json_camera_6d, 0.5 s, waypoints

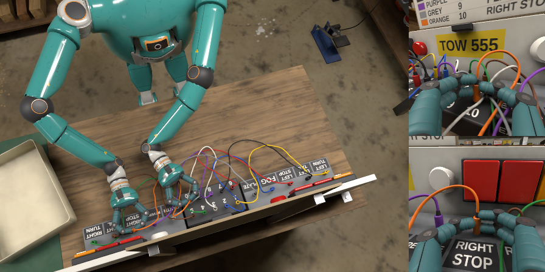R -221 306 998, 38 86 -34, -92 32 -23, 4, tips 0 -11 128, 12 10 130, -12 11 130. L -44 217 1027, 60 74 -29, -80 58 -16, 3, tips 0 11 129, 12 -8 130, -12 -11 131. Base. Camera 1110, 1 -35 -94
{"right": {"position": [-0.221, 0.306, 0.998], "rotation": [0.088, -0.395, -0.915, -0.920, 0.319, -0.226], "gripper": 0.004, "thumb": [0.000, -0.011, 0.128], "index": [0.012, 0.010, 0.130], "middle": [-0.012, 0.011, 0.130]}, "left": {"position": [-0.044, 0.217, 1.027], "rotation": [-0.049, -0.332, -0.942, -0.795, 0.583, -0.165], "gripper": 0.003, "thumb": [0.000, 0.011, 0.129], "index": [0.012, -0.008, 0.130], "middle": [-0.012, -0.011, 0.131]}, "base": [0.000, 0.000, 0.000]}

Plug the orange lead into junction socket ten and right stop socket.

{"right": {"position": [-0.221, 0.311, 1.008], "rotation": [0.098, -0.374, -0.922, -0.916, 0.328, -0.230], "gripper": 0.000, "thumb": [0.000, 0.007, 0.116], "index": [0.012, -0.006, 0.121], "middle": [-0.012, -0.006, 0.121]}, "left": {"position": [-0.045, 0.222, 1.039], "rotation": [-0.034, -0.310, -0.950, -0.797, 0.582, -0.161], "gripper": 0.000, "thumb": [0.000, -0.007, 0.116], "index": [0.012, 0.007, 0.121], "middle": [-0.012, 0.007, 0.120]}, "base": [0.000, 0.000, 0.000]}
